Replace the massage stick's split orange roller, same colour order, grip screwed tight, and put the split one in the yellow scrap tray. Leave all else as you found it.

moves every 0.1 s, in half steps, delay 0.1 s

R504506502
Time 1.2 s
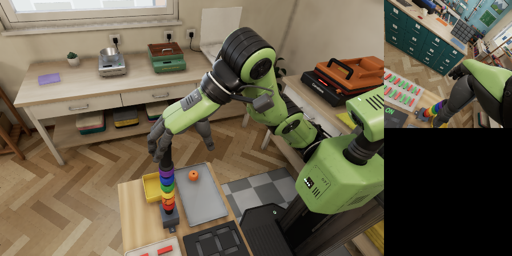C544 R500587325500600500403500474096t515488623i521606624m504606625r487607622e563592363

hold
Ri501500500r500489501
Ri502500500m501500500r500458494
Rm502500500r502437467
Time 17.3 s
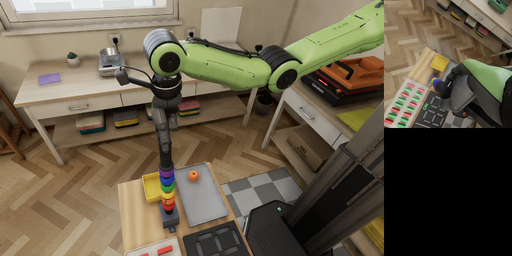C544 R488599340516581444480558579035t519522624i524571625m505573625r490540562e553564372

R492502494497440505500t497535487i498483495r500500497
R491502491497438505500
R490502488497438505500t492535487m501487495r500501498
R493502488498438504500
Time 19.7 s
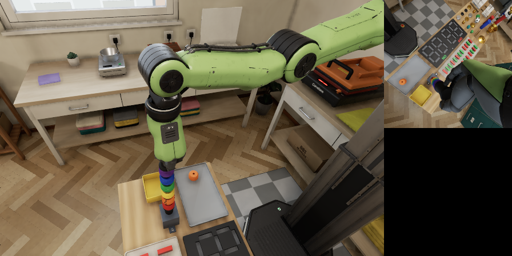C544 R489598338467581549541559430035t514521624i524570625m505571624r490544555e554551362

R503502513503386490500t500514497i499498500
R500502513500388491500m501498500
R498502513501400489500
R496502509503420486500t500511498m500498500
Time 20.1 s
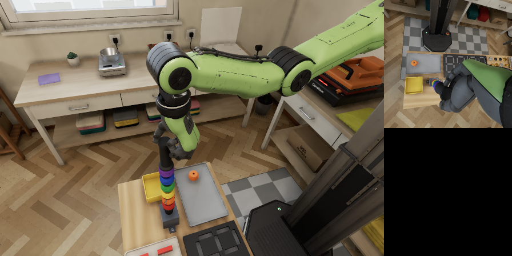C544 R489598339446583512582556485035t514520624i523570625m506571624r490544555e556560363

R496502504501454489500t500503500i500499500m500499500
R497504501502490496500t500498500i500501500m500501500
R499504497501544507500t499497500i500502500m500502500
R499502493502590514500t499496500i500504500m500504500
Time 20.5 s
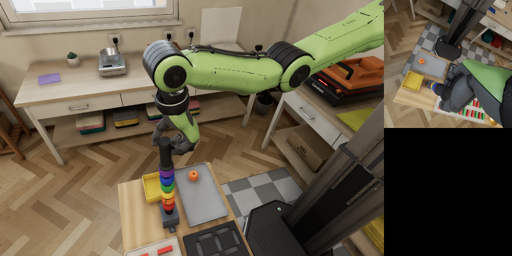C544 R489599339449586500586551505037t515519624i523571625m506572624r490544555e555558364

R496502489502612514500t500495500i500504500m500505500
R495500488502616510500i500505500r500498504
R495500488497614510500t501498500i500504500m500503500r500497506
R495502493495614511500r500498507
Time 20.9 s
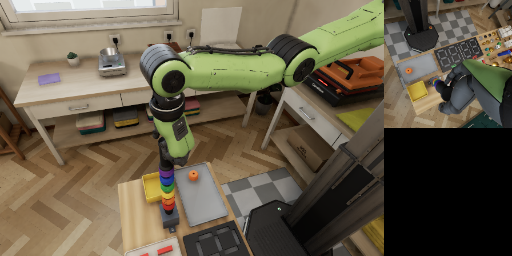C544 R488598339459581541558558444047t514515624i524577625m506577625r490542558e555554362

R494502495492616512500m500501501r500499506
R490500497488616510500i500501500
R491502500488614507500r500500503
R490502502487614505500
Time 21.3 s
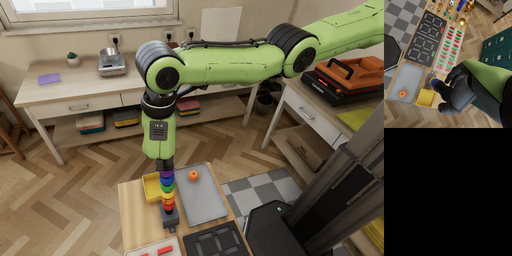C544 R488598339497583556491556417049t515514624i524578625m506579625r490540565e553549363

R490502502487616500500
R491502505488616496500
R492500507489614495500
R493502510490614493500
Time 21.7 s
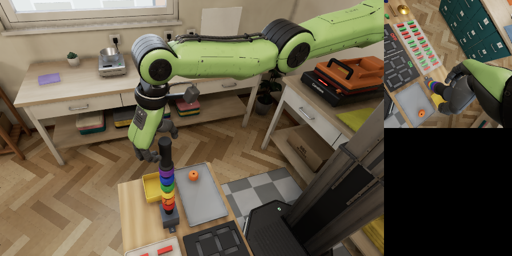C544 R488598339538587532430550449050t515514624i524579625m506579626r490541566e551548367

R495504511492616489500
R496504512495616487500
R500504509496616489500
R504502511497614492500t500505500i500496500m500495500
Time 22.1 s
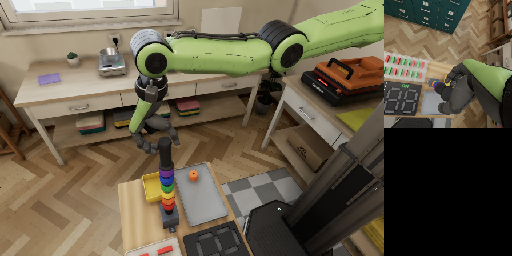C544 R487598339552583480421556524050t515514624i524579625m506579626r490541566e551552371

R506502510499614493500i500495500
R507502508499614493500t500505500m500495500
R508504506502610492500t500504500i500496500m500499500
R510504503504596491500t500504500i500496500
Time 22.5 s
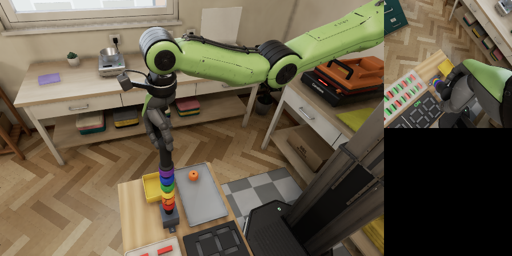C544 R488598340528581449460558571040t515519624i524574625m506574626r490541566e552561372

R506502501504558493500t501500500i500501500m500498499
R503502499502522496500t502505499i500498500m500495499r500500499
Rt502511498i499496499m500493498r500500497
Rt501511498i499494499
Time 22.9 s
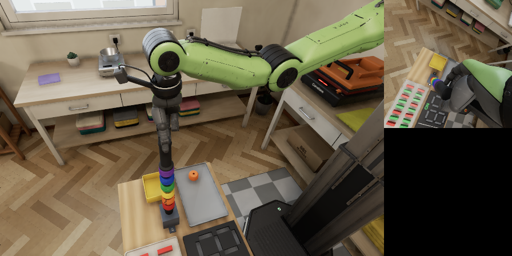C544 R488598340511581443490558581038t515520624i524573625m506574625r490541566e553563372

Rt501508499i499496500m500495499r500500497
Rt501509499i499496500m500494499r500500497
R499502497r500500497
R498502495r500500497
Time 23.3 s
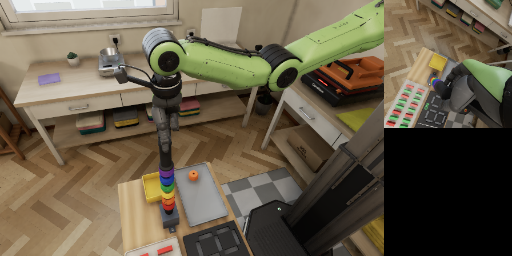C544 R488598340512581443490558581037t515521624i524572626m506573626r490541561e553563372

hold
Rr500501497
hold
Rt501510498i500495499m500493498r500501498
